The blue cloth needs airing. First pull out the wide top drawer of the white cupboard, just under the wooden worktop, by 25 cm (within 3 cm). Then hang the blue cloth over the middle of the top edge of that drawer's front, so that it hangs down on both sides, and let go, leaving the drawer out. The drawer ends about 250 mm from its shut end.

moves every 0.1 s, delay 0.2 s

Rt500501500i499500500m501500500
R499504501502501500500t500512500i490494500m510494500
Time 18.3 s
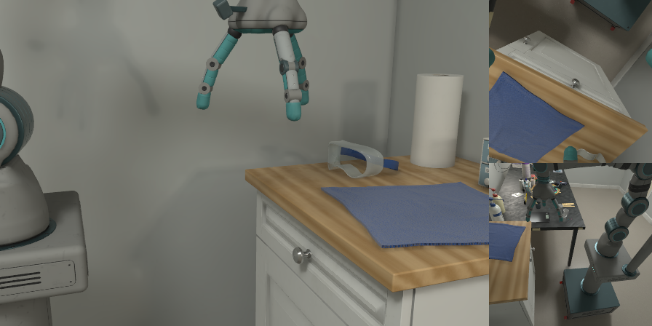C514 R511525456500600500466500594185t500394679i591553679m409553679e404444449

R498510504506503499500
R497516506509505498500t500511499i491495499m509495499
R496520508512506497500t500507499i491495499m509495499
R495525509514507497500t500506500i490494500m510494500
R495527510516508497500t500505500i490494500m510494500
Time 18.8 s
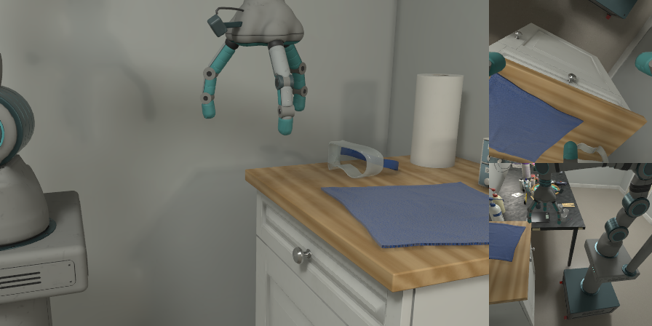C514 R510530459502599510471491595165t500408679i580546679m420546679e403444448

R495528510516509497500t500506500i489494500m511494500
R494528510516509497500t500507500i490494500m510494500
R494528510516509497500t500508500i490494500m510494500
R496528510515509497500t500508500i490494500m510494500
R497528510514510497500t500509500i490494500m510494500
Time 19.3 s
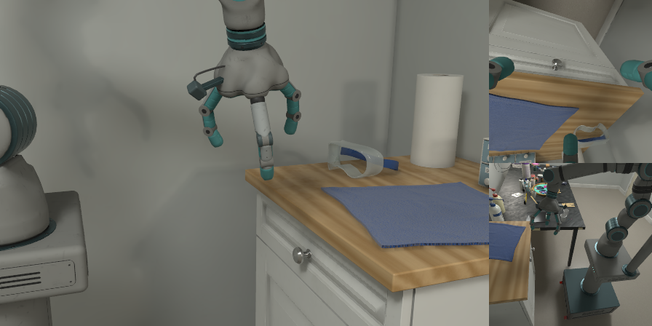C514 R507545465511592538485464592134t500418679i564537679m436537679e399445448

R497528510514512497500t500509500i490494500m510494500
R498526508513513497500t500509500i490494500m510494500
R499525507512513497500t500509500i490494500m510494500
R500524507511514497500t500511500i490494500m510494500
R501523507509516497500t500512500i489494500m510494500
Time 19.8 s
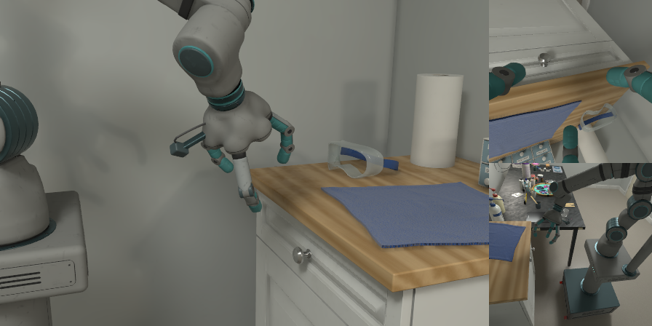C514 R506560471526579556502442581102t500432679i550528679m450529679e400446448

R501522506508516498500t500512500i489494500m511494500
R502521505508516498500t500512500i489494500m511494500
R503520505508517498500t500512500i491495500m510494500
R503520505507517499500t500512500i495497500m505497500
R503520505507516499500t500512500i497498500m503498500
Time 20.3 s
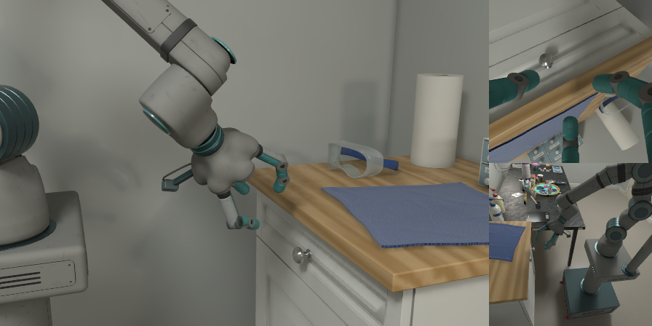C514 R508572475547567557521429567066t500450679i534520679m466520679e403448448

R503520505507516498500t500505500
R503520506508517498500t500504498i491495497m509495497
R504519506508517498500t500505500i499500500m501500500
R504520506507516498500t500507498i493496497m507496497
R504519506507516498500t500512496i487493494m513493494e510515499
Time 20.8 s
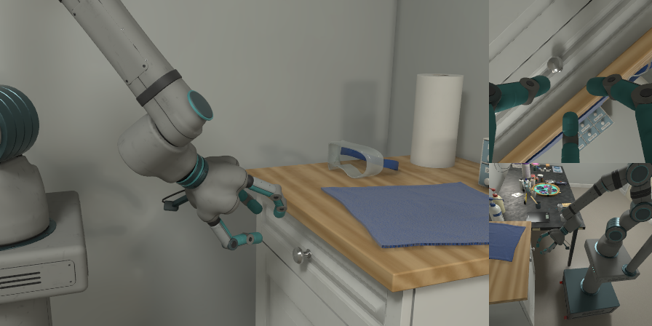C514 R511583477565559548538420546046t500462678i526515678m473515678e407452447

R503518506507516498500t500501500i500499500m500499500
R503517505507515498500t500497502i507504503m493504503
R503514505506512498500e501518501
R502511504505509499500e497516502
R501507503503506499500e497511501
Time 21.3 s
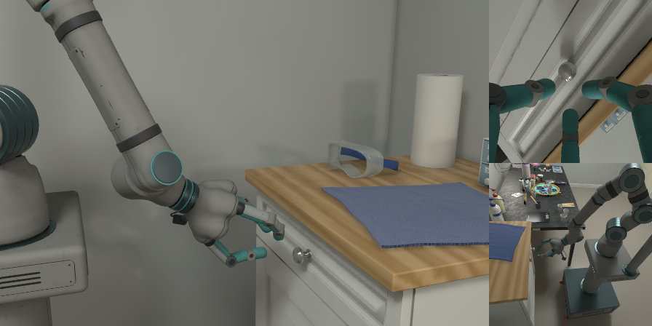C514 R513593479579552533547415523041t500468678i525515678m475514678e411460447

hold
hold
hold
hold
R505503502
R509506504e506509500
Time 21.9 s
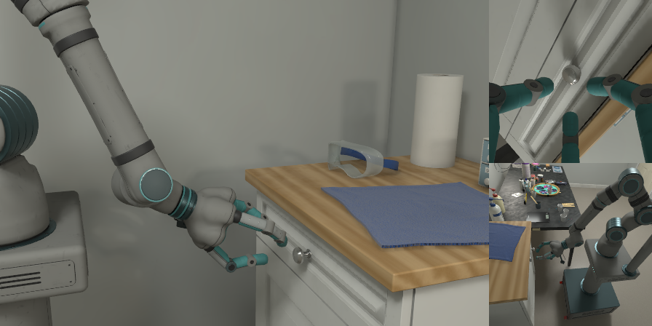C514 R514596480581550529547414517047t500466679i529517679m471517679e410465448

R513508505e505513501
R515509506e505515501
R517511507e508516501
R518511507e512515501
R516510506
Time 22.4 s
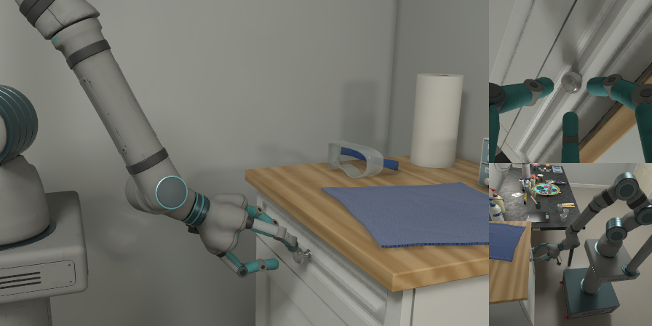C514 R520600483582550529547413517047t500466679i529517679m471517679e413470448

R513509505
R510507504
R508505503e513503501
R504503502e510500501
hold
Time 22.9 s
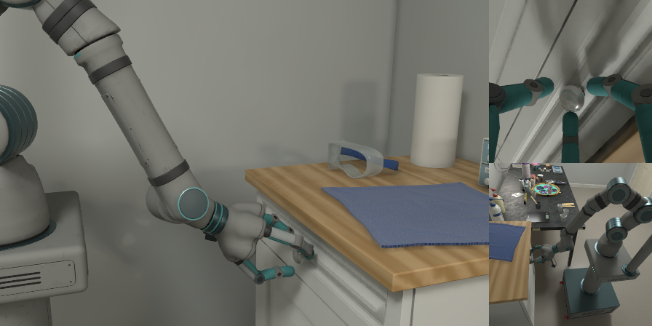C514 R528605486582550529547413517047t500466679i529517679m471517679e420477449

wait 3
Rt500504500i496497500m504498500
hold
Rt500504500i496497500m504497500
Rt500504500i495498500m505497500
Rt500504500i495498500
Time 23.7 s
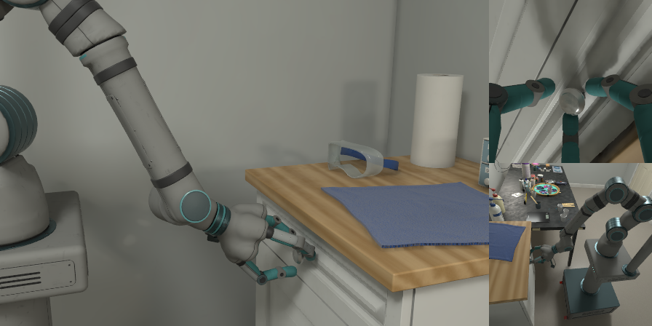C514 R528606486581550529547413517042t500469679i526515679m473515679e423477449

Rt500504500i495498500m505498500
Rt500504501i499500500m500500499
Rt500504500m500500499
Rt500500499i498499499m502499499
Rt500507496i488492494m513493494
